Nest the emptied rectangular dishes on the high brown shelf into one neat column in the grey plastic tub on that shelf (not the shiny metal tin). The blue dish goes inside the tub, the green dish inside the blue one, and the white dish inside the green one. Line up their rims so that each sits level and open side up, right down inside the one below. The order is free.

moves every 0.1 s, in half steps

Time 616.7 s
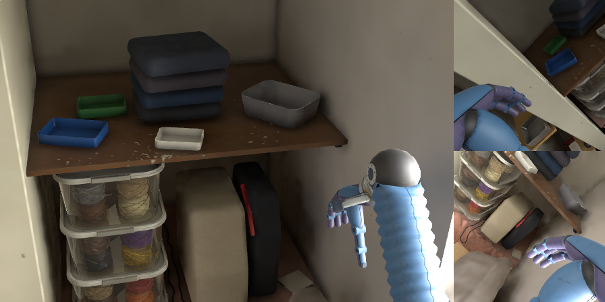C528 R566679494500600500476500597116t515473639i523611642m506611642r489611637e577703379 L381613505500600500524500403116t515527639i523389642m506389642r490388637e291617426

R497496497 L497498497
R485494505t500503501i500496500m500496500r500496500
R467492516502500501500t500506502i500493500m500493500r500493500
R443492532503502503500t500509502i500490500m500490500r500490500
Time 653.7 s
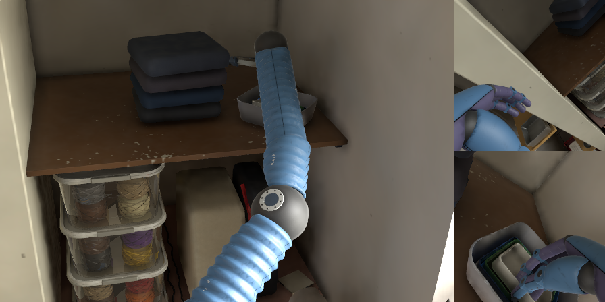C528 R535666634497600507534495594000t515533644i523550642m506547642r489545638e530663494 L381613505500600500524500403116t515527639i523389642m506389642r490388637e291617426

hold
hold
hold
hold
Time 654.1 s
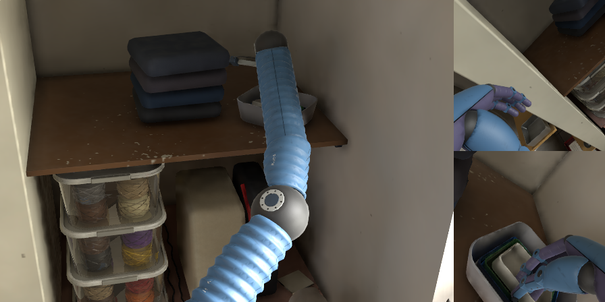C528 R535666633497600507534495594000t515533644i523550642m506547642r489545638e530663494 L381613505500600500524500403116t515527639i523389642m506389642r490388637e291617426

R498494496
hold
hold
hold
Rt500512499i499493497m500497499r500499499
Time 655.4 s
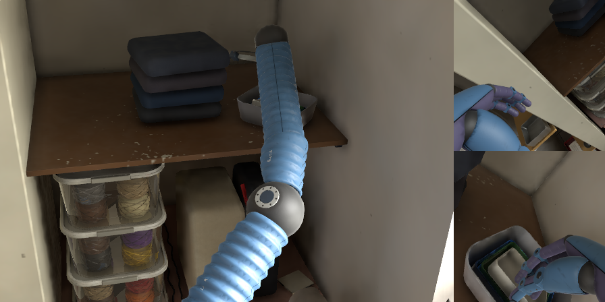C528 R535661633497600507534495594009t515529645i523554642m507552642r489549638e527661496 L382613505500600500524500403116t515527639i523389642m506389642r490388637e291617426

R497436495t500498500i500502500r500507500
R492440491t500501500
R494452489
R496470489
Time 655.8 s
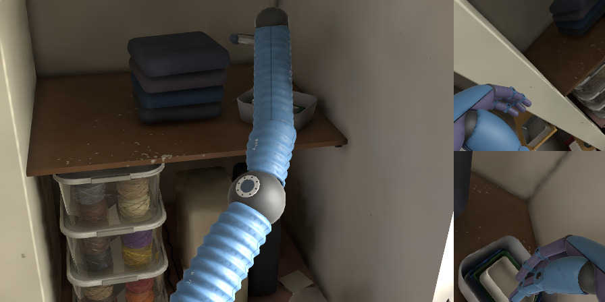C528 R535650633497600507534495594014t515527645i523556642m507556642r489556638e518658499 L381613505500600500524500403116t515527639i523389642m506389642r490388637e291617426

hold
hold
hold
hold
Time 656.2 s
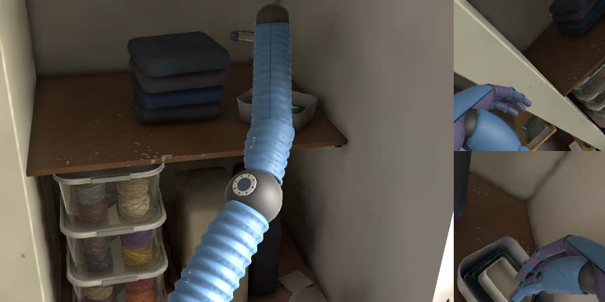C528 R535649632497600507534495594014t515527644i523556642m507556642r489556638e517657500 L382613505500600500524500403116t515527639i523389642m506389642r490388637e291617426

hold
hold
R494494495
hold
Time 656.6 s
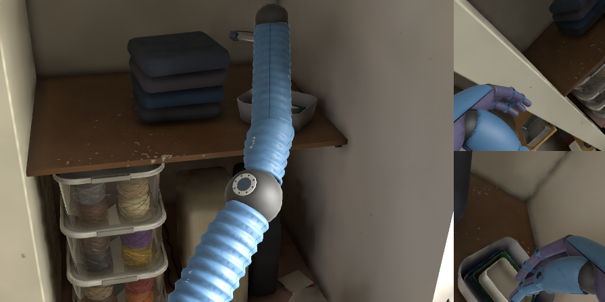C528 R534649632497600507534495594014t515527644i523556642m507556642r489556638e517657500 L381613505500600500524500403116t515527639i523389642m506389642r490388637e291617426

hold
hold
R499512502504502498500t500496500i500504500m499504500r500504500
R499526504510502495500t500492500i500507500m499507500r500508500
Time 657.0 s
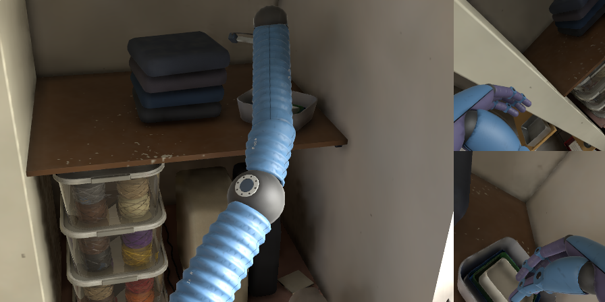C528 R534651633498600509535493593018t515526645i523558642m506558642r489558638e519657499 L381613505500600500524500403116t515527639i523389642m506389642r490388637e291617426

R500538500511502494500t500492500i500508500m500507500r500508500
R495542493512502492500
R495542490511502494500i500502500
R494538492508500497500t500499500m500501500
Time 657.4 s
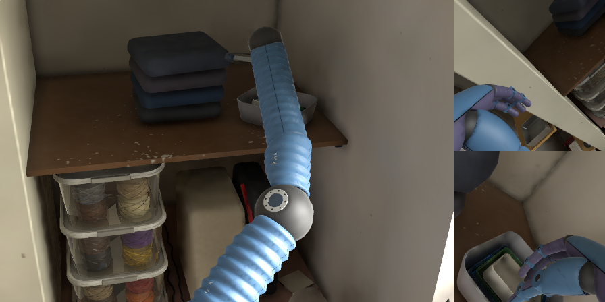C528 R535660633503599517535483592030t515519645i523565642m506564642r489565638e531661491 L382613505500600500524500403116t515527639i523389642m506389642r490388637e291617426

R496528499504500498500
R499518502503500500500
R499508504
R502502504
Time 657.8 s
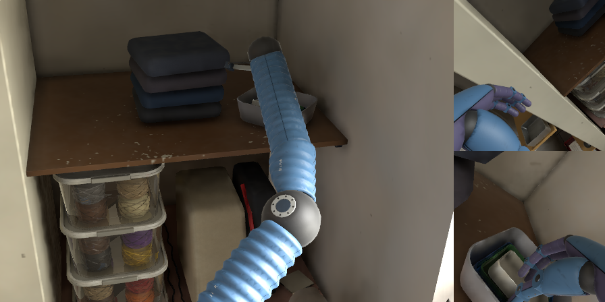C528 R535664635503598518535482592031t515519645i523565642m506565642r489565638e535663489 L381613505500600500524500403116t515527639i523389642m506389642r490388637e291617426

R505498504
R506496502
R503496503
R500498503
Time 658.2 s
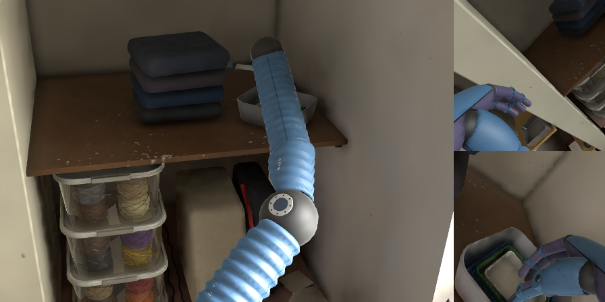C528 R536665636503598518535482592031t515519645i523565642m506565642r489565638e534663490 L382613505500600500524500403116t515527639i523389642m506389642r490388637e291617426

hold
hold
hold
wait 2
R498494496
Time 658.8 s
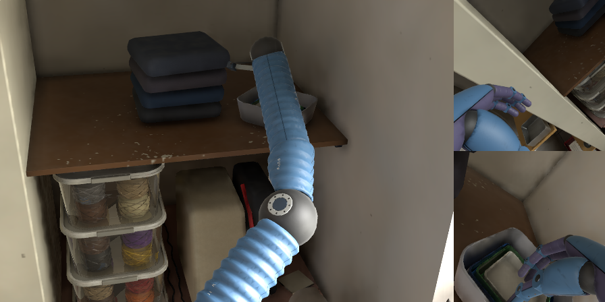C528 R536665637503598518535482592031t515519645i523565642m506565642r489565638e534663491 L381613505500600500524500403116t515527639i523389642m506389642r490388637e291617426

R498492496t500498500i500502500m500502500r500502500
R497478497t500494500i500505500m500505500r500505500
R497460495t500491499i500508500m500508500r500509500
R494438492t500489499i500510500m500510500r500510500
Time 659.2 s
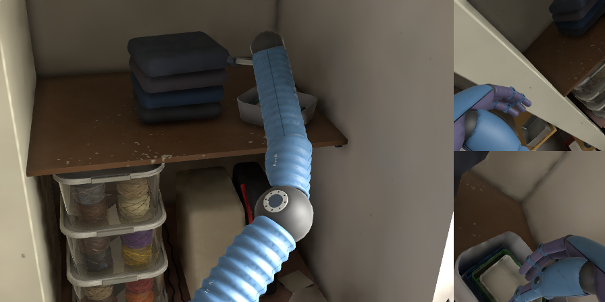C528 R536660637503598518535482592044t515512644i523571642m506571642r489572638e532662492 L382613505500600500524500403116t515527639i523389642m506389642r490388637e291617426

R495430485t500489499i500511500m500511500r500511500
R493444457501496498500t500489499i500511500m500511500r500511499
R496470422501492498500t500489498i500511500m500511500r500511499
R500492397501488498500t500489498i500511500m500511500r500511500e593528422
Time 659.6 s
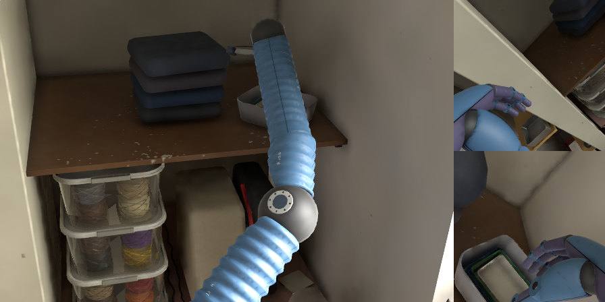C528 R535651626503598519532481593072t515498643i523585642m506585642r489586637e534659486 L381613505500600500524500403116t515527639i523389642m506389642r490388637e291617426

R501506387501486498500t500489500i500511500m500511500r500511500e599542417 L504496493
R500514385503486500500t500489500i500511500m500511500r500511500
R494518386501484498500t500492500m500508500
R491520386501484498500t500492498
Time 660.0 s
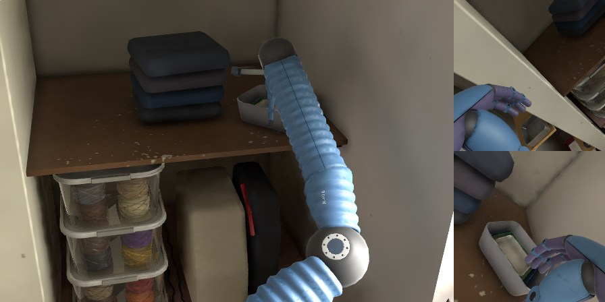C528 R536655603503597522521478595096t515486642i523598643m506598642r489598637e554668468 L382613505500600500524500403116t515527639i523389642m506389642r490388637e291617426

R490518387501486498500
R492514394500488500500
R495514405500488500500
R498512424500490500500t500501499
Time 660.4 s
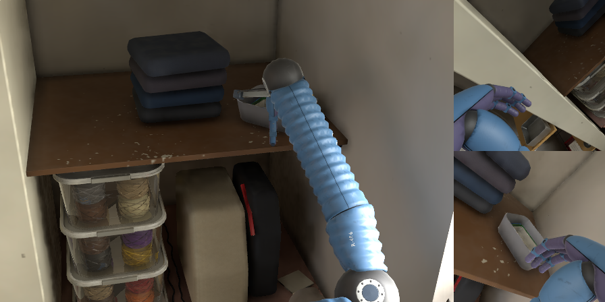C528 R535659583502597524513476596101t515482641i523598642m506599642r489599637e567683456 L381613505500600500524500403116t515527639i523389642m506389642r490388637e291617426

R498508445500492500500 L498498496
R498502469
R496498489497498500500
R495496496
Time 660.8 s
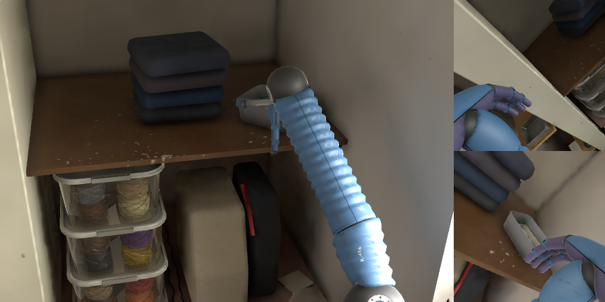C528 R535660578501597524510476597099t515484641i523598642m506599642r489599637e571688453 L382613505500600500524500403116t515527639i523389642m506389642r490388637e291617426

hold
hold
hold
R501496496 L500496494
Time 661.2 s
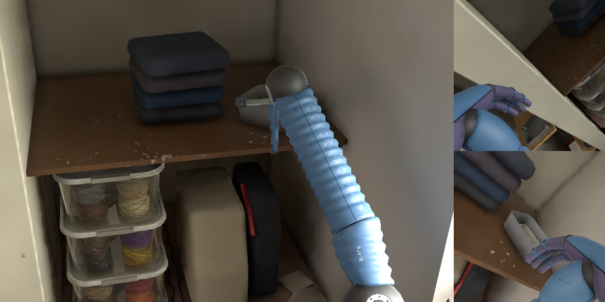C528 R535660578501597524510476597099t515484641i523598642m506599642r489599637e571688453 L381613505500600500524500403116t515527639i523389642m506389642r490388637e291617426

R503496497
hold
hold
hold
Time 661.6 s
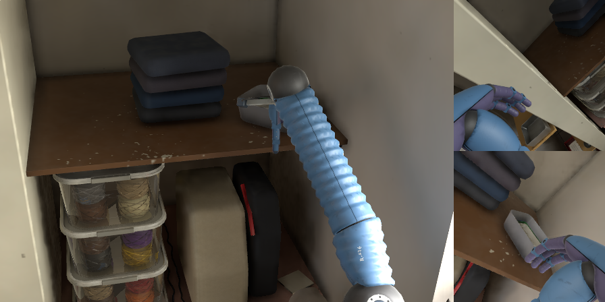C528 R535660578501597523510477597099t515484641i523598642m506599642r489599637e571688453 L381613505500600500524500403116t515527639i523389642m506389642r490388637e291617426

hold
hold
hold
hold
